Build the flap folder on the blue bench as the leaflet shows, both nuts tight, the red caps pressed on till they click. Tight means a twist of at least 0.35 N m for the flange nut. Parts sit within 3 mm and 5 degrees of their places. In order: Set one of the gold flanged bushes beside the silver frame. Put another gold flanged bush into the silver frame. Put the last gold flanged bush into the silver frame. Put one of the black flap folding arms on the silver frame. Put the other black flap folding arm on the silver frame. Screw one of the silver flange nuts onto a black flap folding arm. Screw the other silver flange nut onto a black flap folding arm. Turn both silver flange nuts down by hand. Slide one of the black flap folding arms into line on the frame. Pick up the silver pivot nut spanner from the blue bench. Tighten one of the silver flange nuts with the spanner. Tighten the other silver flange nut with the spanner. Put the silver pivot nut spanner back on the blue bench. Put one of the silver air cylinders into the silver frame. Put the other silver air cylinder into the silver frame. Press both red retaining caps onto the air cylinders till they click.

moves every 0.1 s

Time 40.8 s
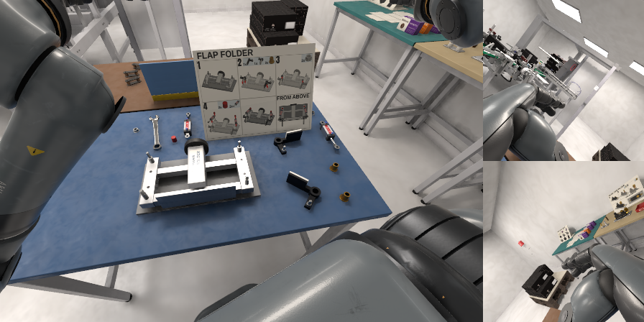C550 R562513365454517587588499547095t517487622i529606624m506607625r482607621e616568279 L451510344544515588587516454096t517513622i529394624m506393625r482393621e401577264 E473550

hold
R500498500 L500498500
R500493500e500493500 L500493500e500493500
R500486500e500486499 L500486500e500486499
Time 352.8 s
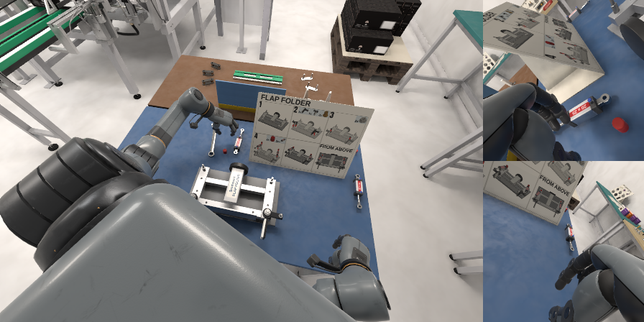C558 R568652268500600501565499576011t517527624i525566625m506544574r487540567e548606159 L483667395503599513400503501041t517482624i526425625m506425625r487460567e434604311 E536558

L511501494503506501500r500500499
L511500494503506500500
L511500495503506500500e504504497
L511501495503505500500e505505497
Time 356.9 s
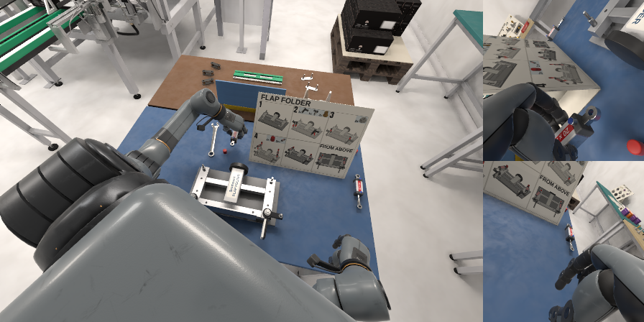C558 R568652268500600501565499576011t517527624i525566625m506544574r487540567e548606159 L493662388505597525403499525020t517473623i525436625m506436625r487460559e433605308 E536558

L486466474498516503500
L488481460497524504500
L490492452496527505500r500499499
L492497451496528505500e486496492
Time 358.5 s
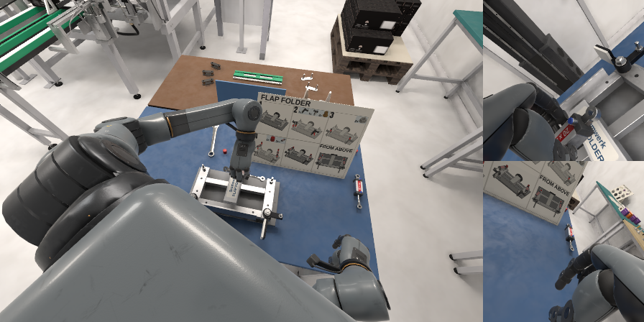C558 R568652268500600501565499576011t517527624i525566625m506544574r487540567e548606159 L500651333507600497526501596020t516473623i525436625m506436625r487458557e430589324 E536558

L523498485496528499500e533484526
L523498487496527499500e536484524
L525498488497527498500e538486520
L526499490497528497500e540486517
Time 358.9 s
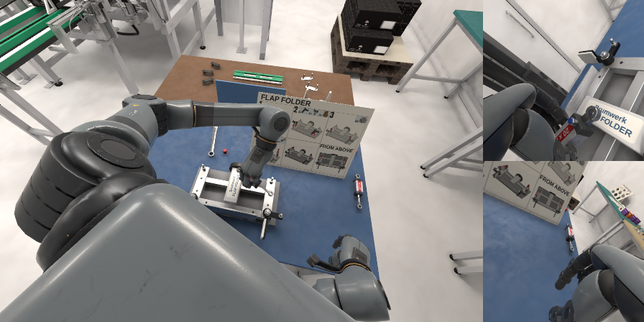C558 R568652268500600501565499576011t517527624i525566625m506544574r487540567e548606159 L509650327506599490559504580020t516473623i525436625m506436625r487458557e445582335 E536558

L527498491497528496500e541485514
L528498493497527496500e542484511
L529498494496526496500e542485507
L529499495496526495500e541485505
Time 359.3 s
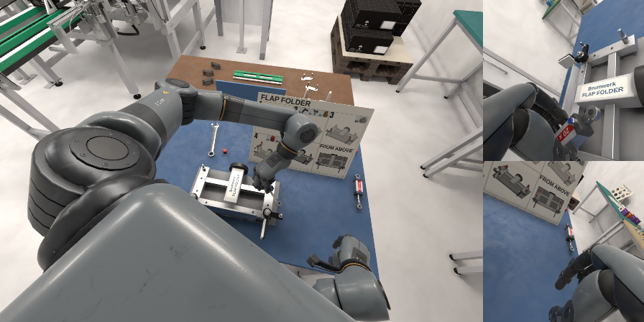C558 R568652268500600501565499576011t517527624i525566625m506544574r487540567e548606159 L522650323505598482589504545020t516473623i525436625m506436625r487458557e464576339 E536558

L526506495497525495500e537491500
L522513496498522496500
L514517497499513498500
L505517499500505499500
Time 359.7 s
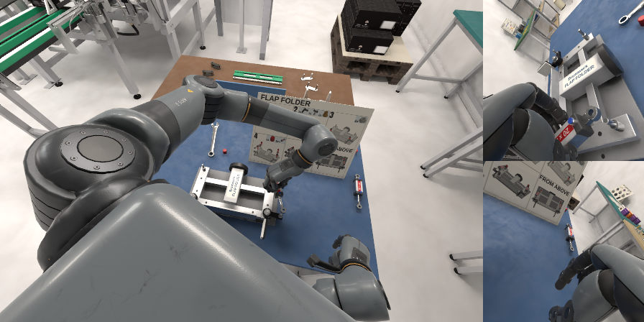C558 R568652268500600501565499576011t517527624i525566625m506544574r487540567e548606159 L531655322503597477599500515020t516473623i525436625m506436625r487458557e477575338 E536558

L501511500
Lt505468487r500499499
hold
hold
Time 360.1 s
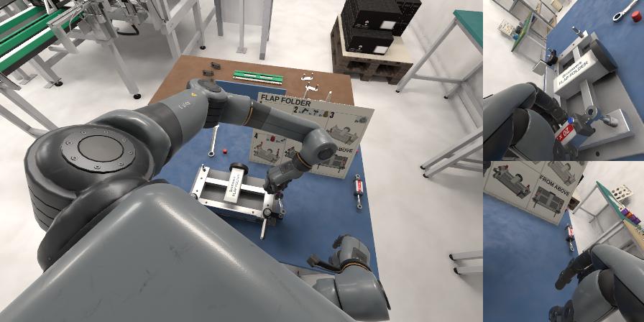C558 R568652268500600501565499576011t517527624i525566625m506544574r487540567e548606159 L532658322504597477599500514020t517472623i525436625m506436625r486457557e478576337 E536558

L500499498502500500500
L500500498504500501500
L500500498504500502500
L499500497505500502500
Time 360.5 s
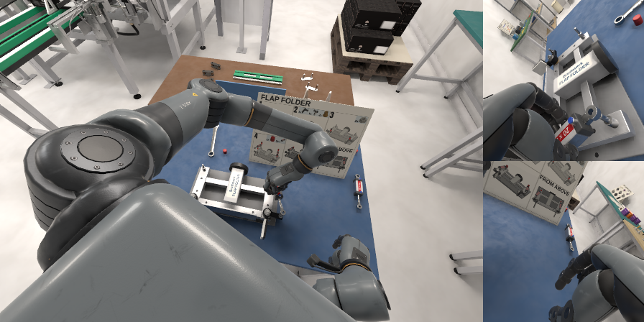C558 R568652268500600501565499576011t517527624i525566625m506544574r487540567e548606159 L532658321503598481599500514020t517472623i525436625m506436625r486457556e479576337 E536558

L500501497505500502500
L500501498504501501500
L500500499
hold
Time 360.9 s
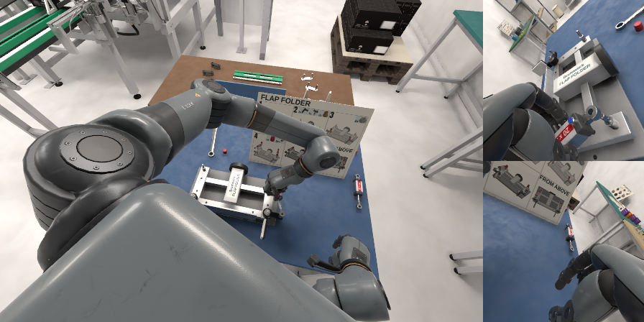C558 R568652268500600501565499576011t517527624i525566625m506544574r487540567e548606159 L532658320500599487599501513020t517472623i525436625m506436625r486457556e480575337 E536558

hold
L500502500500500501500
L500504500
L500504501
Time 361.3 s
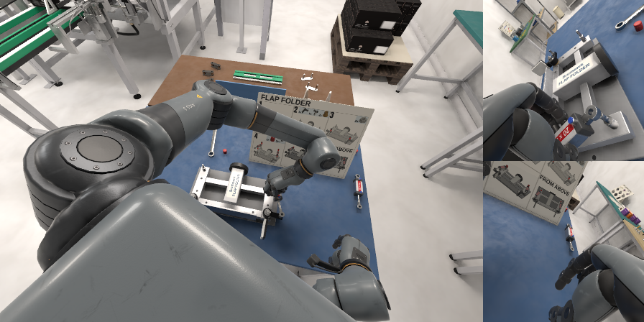C558 R568652268500600501565499576011t517527624i525566625m506544574r487540567e548606159 L532659320500599487599502513020t517472623i525436625m506436625r486457556e481576336 E536558

L500503503500499500500
L500503502499499500500
L500502501498500499500
L500502501497500499500
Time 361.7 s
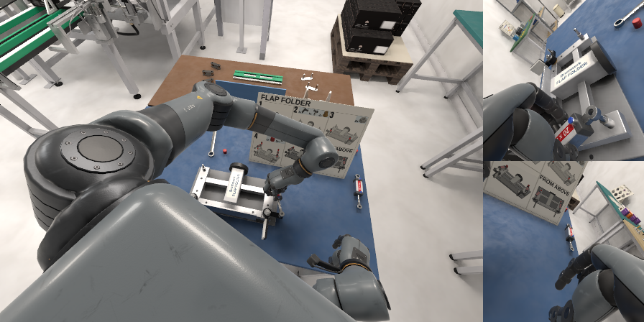C558 R568652268500600501565499576011t517527624i525566625m506544574r487540567e548606159 L532661321500599485599502514020t517472623i525436625m506436625r486457556e481577336 E536558

L499502501497500500500
L499502500497500500500
L500503500497500499500
L500504501497500499500
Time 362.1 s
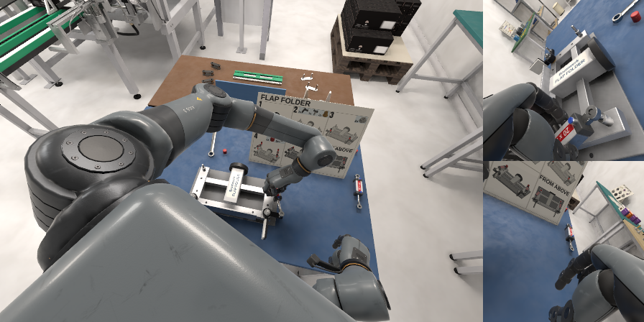C558 R568652268500600502565499576011t517527624i525566625m506544574r487540567e548606159 L532663321501598480599502514020t517472623i525436625m506436625r486457556e481578336 E536558

L499504501497500499500
L500506500497500500500
L500508500
L500506500
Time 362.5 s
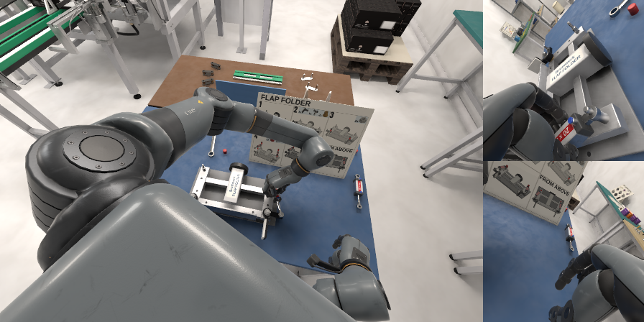C558 R568652268500600501565499576011t517527624i525566625m506544574r487540567e548606159 L532665321501597477599502513020t517472623i525436625m506436625r486457556e481579334 E536558

hold
hold
Lt503476492i499514495m500512495
Lt501492498i500505499m500504499
Lt500501500i500499500m500499500
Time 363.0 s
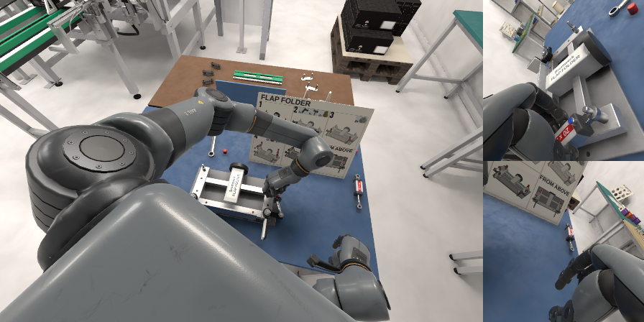C558 R568652268500600502565499576011t517527624i525566625m506544574r487540567e548606159 L532666322501597477599502513021t517474623i525436625m506436625r486457556e482579334 E536558

Lt500501500m500499500
Lt500501500i500498500m500498500
Lt500501500i500498500m500498500
Lt500504500i501494500m500495500r500501502
Lt500508500i501491500m500491500r500501505
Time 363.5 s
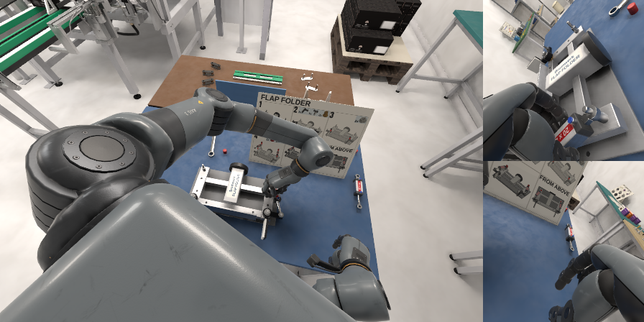C558 R568652268500600501565499576011t517527624i525566625m506544574r487540567e548606159 L532666322501597477599502513030t517477624i526430625m506431625r487458557e481579334 E536558

Lt500506500r500503506
Lt500503500r500502506
Lr500501505
hold
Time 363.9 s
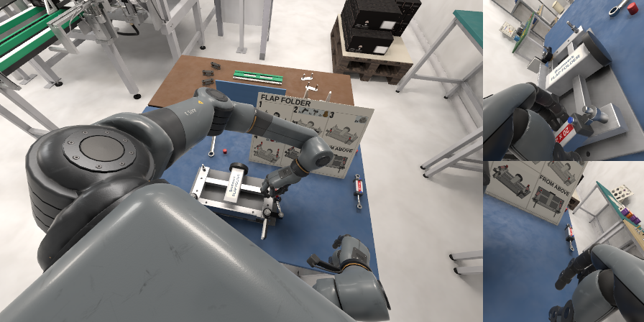C558 R568652268500600502565499576011t517527624i525566625m506544574r487540567e548606159 L532666322501597477599502513041t517482624i526424625m506425625r487460565e481579334 E536558

L500499500r500500502
L500493500
L500485500
L500477500
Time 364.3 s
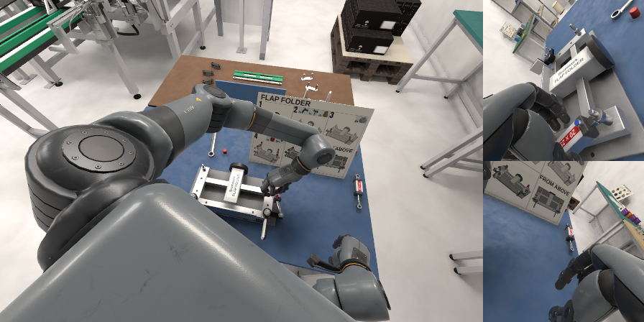C558 R568652268500600501565499576011t517527624i525566625m506544574r487540567e548606159 L532662322501597477599502513041t517482624i526424625m506424625r487460566e481578335 E536558

L500473500
L500477500
L500484500
L500492500e500492503
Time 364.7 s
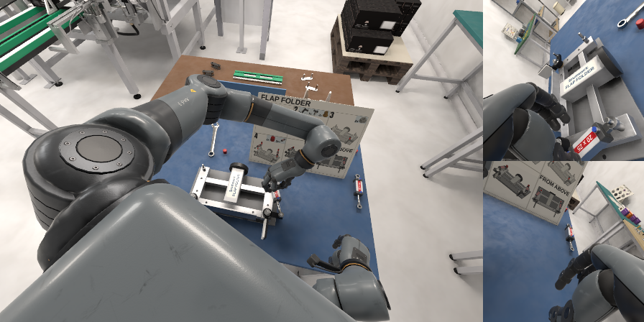C558 R568652268500600502565499576011t517527624i525566625m506544574r487540567e548606159 L532653322501597477599502513041t517482624i526424625m506424625r487460566e478574338 E536558

L500497500
hold
hold
hold
B500500506
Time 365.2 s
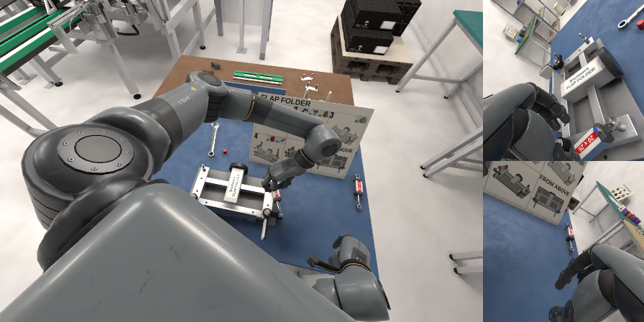C558 R568653268500600501565499576011t517527624i525566625m506544574r487540567e548606159 L532652322501597477599502513041t517482624i526424625m506424625r487460566e479572339 E536558

B500500516
B500500529
R499500501 L498500501 B500500540
B500500549
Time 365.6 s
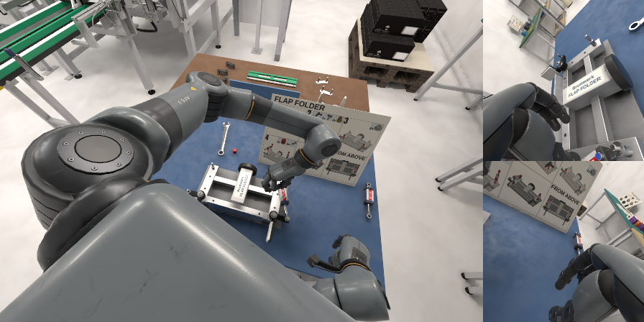C558 R568653269500600502565499576011t517527624i525566625m506544574r487540567e547606158 L531652322501597477599502513041t517482624i526424625m506424625r487460566e481572339 E536558

B500500557
B500500564
B500500570
B500500575
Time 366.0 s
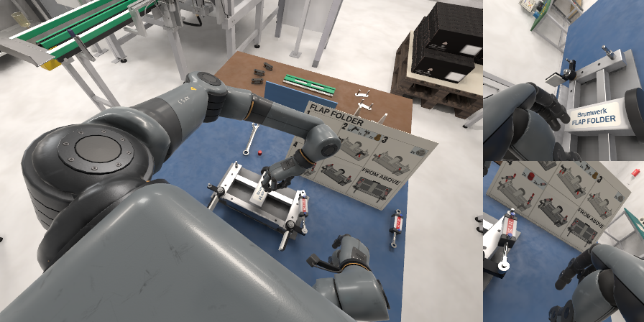C558 R568653269500600502565499576011t517527624i525566625m506544574r487540567e548606159 L531652322501597477599502513041t517482624i526424625m506424625r487460566e478572339 E536558

L499500500 B500500578
R499500501 L499500500500499500500 B500500580
B500500580
B500500578
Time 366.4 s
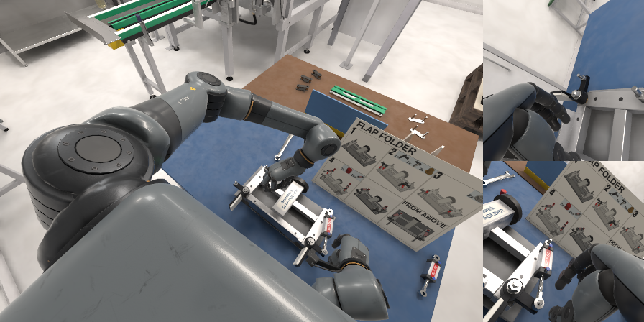C558 R568653269500600501565499576011t517527624i525566625m506544574r487540567e546606157 L531652322501597477599502514041t517482624i526424625m506424625r487460566e482572339 E536558

B500500573
B500500567
B500500561
B500500553
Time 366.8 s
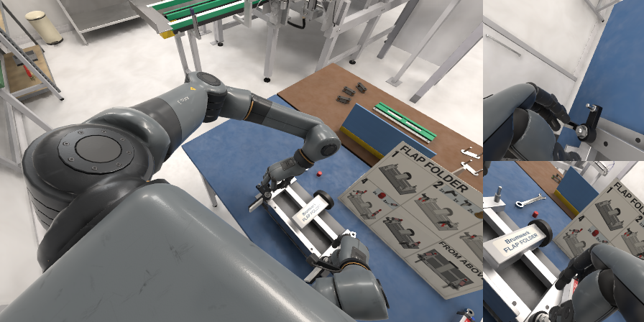C558 R568653269500600501565499576011t517527624i525566625m506544574r487540567e547606158 L531652322501597477599502514041t517482624i526424625m506424625r487460566e481572339 E536558

R500500499 B500500543
L501500500 B500500532
R501499499 B500500521
L501500499500501500500 B500500510
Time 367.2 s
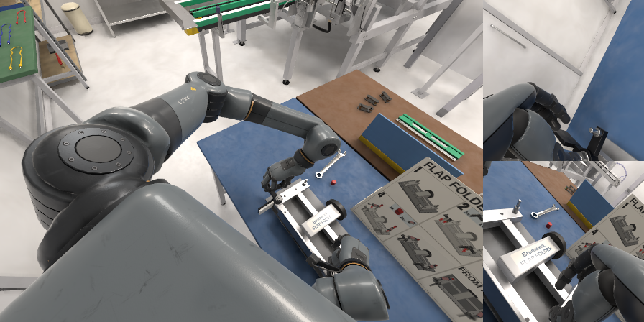C558 R568652268500600501565499576011t517527624i525566625m506544574r487540567e548606159 L532652322501597477599502514041t517482624i526424625m506424625r487460566e479572339 E536558

R501500499 L501500499
hold
hold
hold
hold
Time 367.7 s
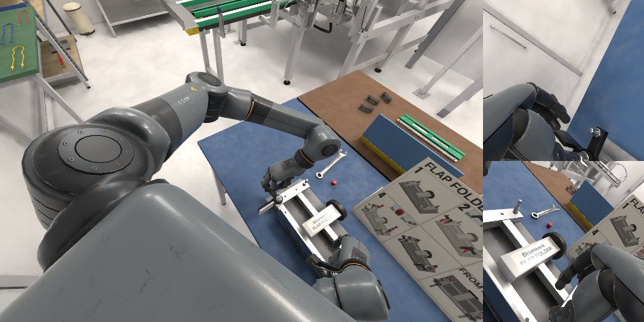C558 R568653268500600501565499576011t517527624i525566625m506544574r487540567e548606159 L532652322501597477599502513041t517482624i526424625m506424625r487460566e479572339 E536558

E489500
E464500
E430500
E398500
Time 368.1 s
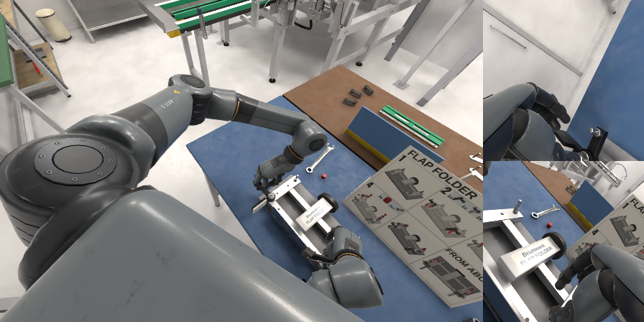C558 R565653274500600501558499581011t517527624i525566625m506544574r487540567e554606163 L524652324503597477598502521041t517482624i526424625m506424625r487460566e470572336 E531558

E378500
E373500
E385500
E412500
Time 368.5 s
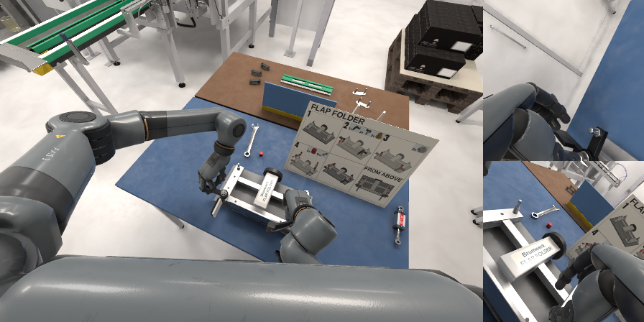C558 R537653300499600501511499599011t517527624i525566625m506544574r487540567e581606198 L477652324514597481575502566041t517482624i526424625m506424625r487460566e424572309 E502558

E447500
hold
hold
hold
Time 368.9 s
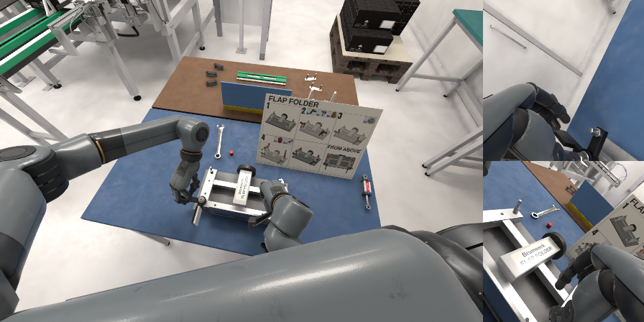C558 R520653307499600501487499599011t517527624i525566625m506544574r487540567e587606219 L456652316518597485557502582041t517482624i526424625m506424625r487460566e408572288 E488558

hold
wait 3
Rt500495501i501507501m500500505
Rt500482502i502520502m500507525
Rt500470500i503529500m500532544
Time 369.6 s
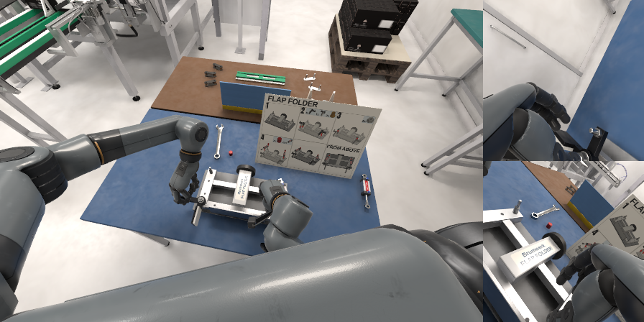C558 R519653307499600501487499599022t517520625i526575627m506544584r487540567e588606219 L456652316518597485556502583041t517482624i526424625m506424625r487460566e407572288 E488558

Rt500468497i503527498m500557541
Rt500477496i502520496m500549521
Rm500529503
Rt500496499m500513499
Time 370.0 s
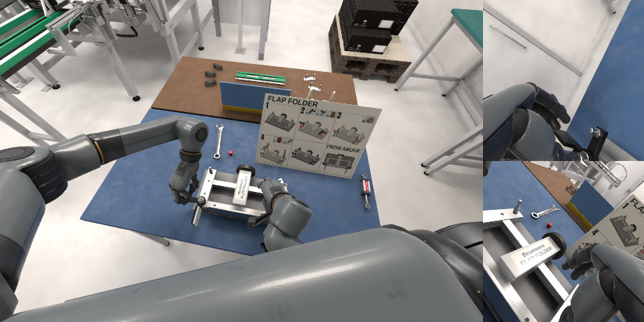C558 R519653307499600501487499599095t517488622i529605624m506600624r487540567e588606219 L456652316518597485556502583041t517482624i526424625m506424625r487460566e407572288 E488558

Rm500507500
hold
Lt500502500i500497500m500503498
Lt500510501i501488501m500516490
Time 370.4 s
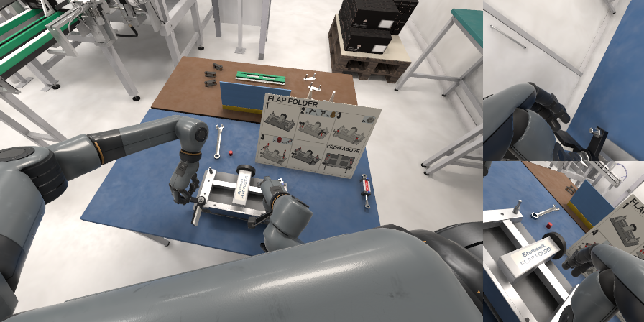C558 R519653307499600501487499599095t517487622i529606623m506607624r487540567e588606219 L456652316518597485556502583042t517483624i526422625m506427623r487460566e407572288 E488558

Lt500521501i502478501m500525475
Lt500526498i502476498m500526461
Lt501520497i502484497m500514464
Lm500505481
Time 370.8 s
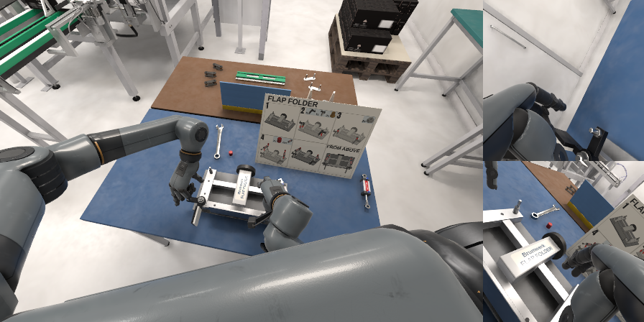C558 R519653307499600501487499599095t517487622i529606623m506607624r487540567e588606219 L456652316518597485556502583067t517510623i529397625m506456580r487460566e407572288 E488558

Lm500502493
Lt500501500m500500496
hold
hold
hold
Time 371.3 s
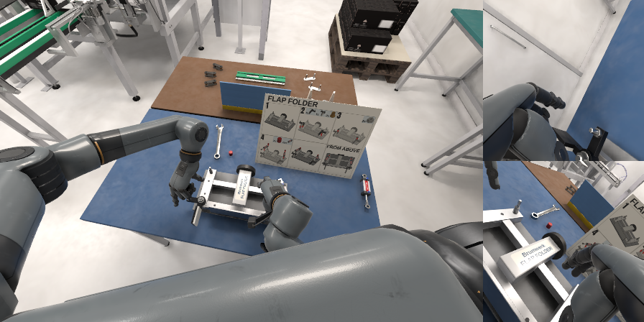C558 R519653307499600501487499599095t517487622i529606623m506607624r487540567e588606219 L456652316518597485556502583071t517513622i529395624m506456575r487460566e407572288 E488558

hold
R509500505500497500500t500509502i499492502m500497500 L498500503501495500500t500496501i500503501
R519500512501494499500t500515502i499486502m500491500 L494500507501489501500t499490501i499508501
R530500519502490499500t500517501i499485501m500488500 L491499512502482501500t500486501i499511501
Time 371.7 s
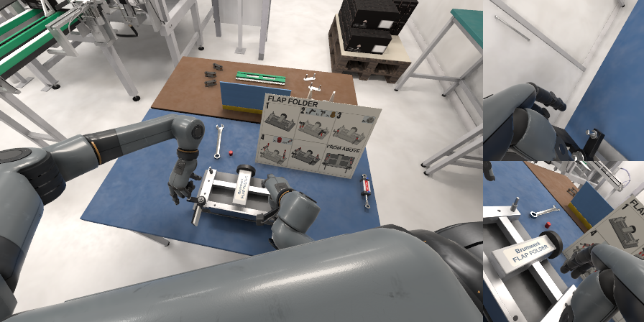C558 R525653311500600502480498598082t517498624i528595625m506601624r487540567e591604221 L454652318519598489547501588062t517507623i528401625m506456575r487460566e407573288 E488558

R539500524502487499500t500512500i499489500m500488500 L489499515502477501500i499511500
R545500527502485498500t500511500i499489500m500488500 L488500517503474501500t500493501i499511500
R547499529503484498500t500509500i499489500m500488500e545462525 L487500518503473502500i499512500
R547498530503484498500t500509500i499490500m500488500e543455528 L486500518503472501500t500497498i499512500
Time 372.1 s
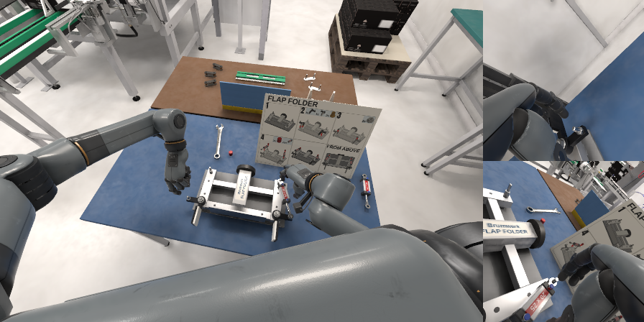C558 R544653323502600506458495591053t517512624i527580625m506585624r487540567e609591229 L448652326519598500509498600044t517497624i527417625m506456575r487460566e403573284 E488558

R547499529503484498500t500505500i500495500m500489500e537451529 L486499518503472500500t500492499i499511500
R548499528503484498500t500503500i500497500m500495500 L485499518503471500500t500490500i499511500
R549499525503484499500t500503500i500497500 L485500518503472499500t500489500i500505500
R551499522503484498500t501518497i499490498m500493498r500500498 L486500518504472498500t500490500i500504500
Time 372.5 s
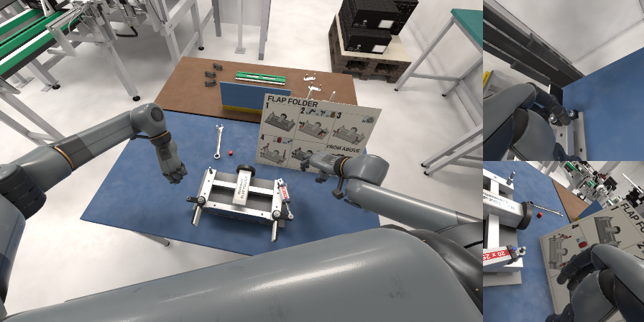C558 R566653334502599511437493577041t517518624i526575625m506577624r487540567e623568243 L442652334517598512466494594027t517485624i526428625m506456575r487460566e399575280 E488558

R551499519503484498500t500502500i500499500m500499500r500500501 L487500518504473498500t500492500i500502500
R549499514502484498500t500496500i500503500r500500501 L487500517504474498500t500498500i499508499
R548499511503485497500m500502501r500500501e494449542 L487499517504475497500t500501500i500501500
R551498506503485496500e492468530 L487500517504475496500t500497500
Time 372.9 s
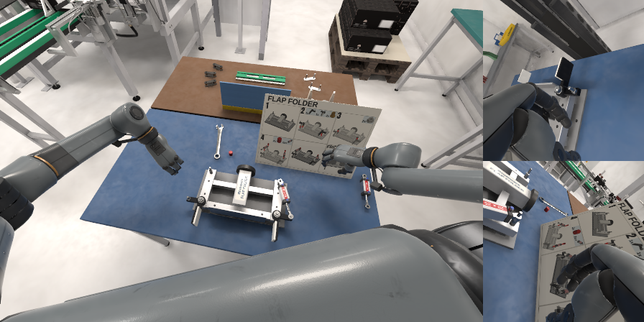C558 R587653340503599517421493560040t517518623i526575624m506576624r487540567e625543262 L436652343513596524432491573021t517481624i525432625m506456575r487460566e394576274 E488558

R555498499502484496500 L487500517504474496500
R556500490502483497500 L487499517504473495500
R554501484502484497500 L487499517505472494500
R551505482502485497500 L487500517506472494500
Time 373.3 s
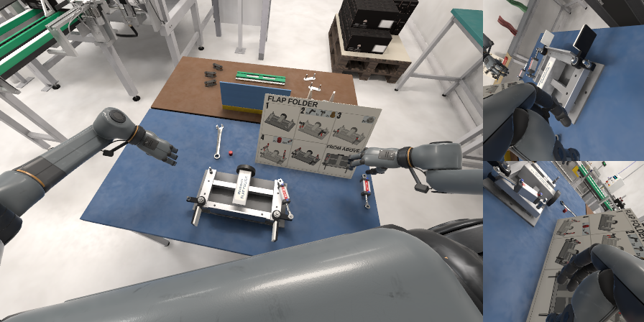C558 R611653336504598521408495539041t517518623i526576624m506576624r487540567e623538266 L430652351509594534408494539018t517478624i526430625m506456575r487460566e390579268 E488558

R547511484501486497500 L487500518506473494500
R538521488501489497500 L487500519506473493500
R527530492501492498500 L488500519506474493500
R515531495500495499500 L487500517506475493500
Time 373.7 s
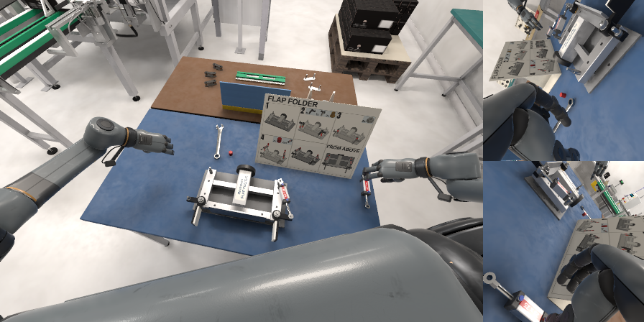C558 R626663331503597523403498524041t517518623i526576624m506576624r487540567e625550264 L424651359502590544400503500018t517478624i526430625m506456575r487460566e388582261 E488558

R505525498 L488500516506476493500
R500515500500500499500 L491501512505481495500
L494500509504487497500
L496500505503492498500
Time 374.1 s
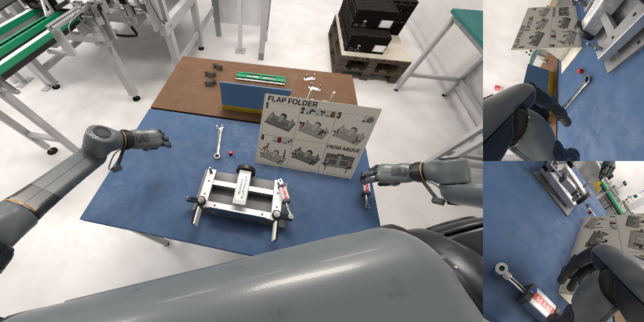C558 R627668331504597523403498523041t517518623i526576624m506576624r487540567e624557265 L420651365496587549404510475018t517478624i526430625m506456575r487460566e388585256 E488558

hold
hold
R501500499 L502499501
hold
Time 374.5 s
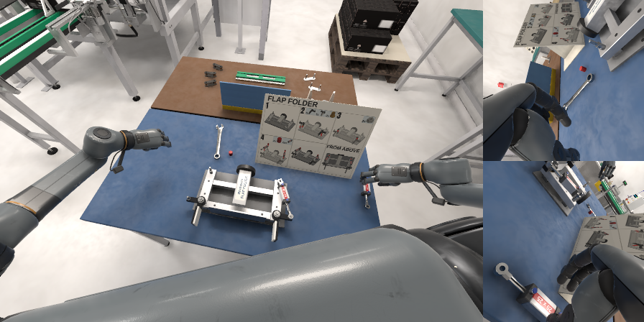C558 R627668331504597523403499523041t517518623i526576624m506576624r487540567e624557264 L421651365496587550404511473018t517478624i526430625m506456575r487460566e388586255 E488558

R500504500 L500500500
R500511500
R500519500
R501523500
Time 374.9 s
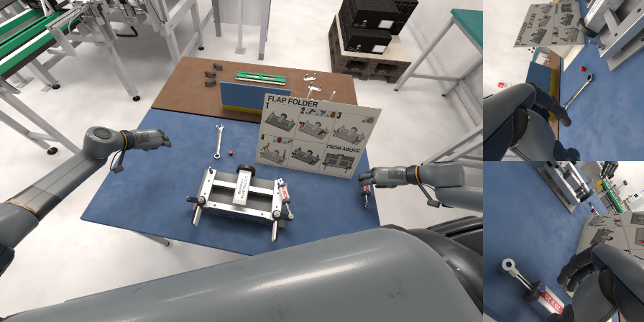C558 R627674331504597523403498523041t517518623i526576624m506576624r487540567e623562265 L421651365496587550404511473018t517478624i526430625m506456575r487460566e388586255 E488558

R500522500
R500517500
R500509499
hold
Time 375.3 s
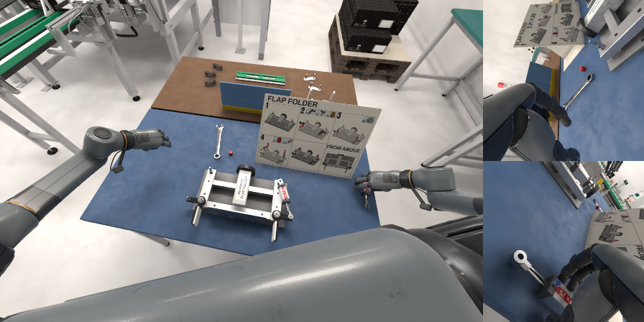C558 R627680331504597523403498523041t517518623i526576624m506576624r487540567e621570266 L421651365496587550404511473018t517478624i526430625m506456575r487460566e388586255 E488558

hold
hold
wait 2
R500500501
hold
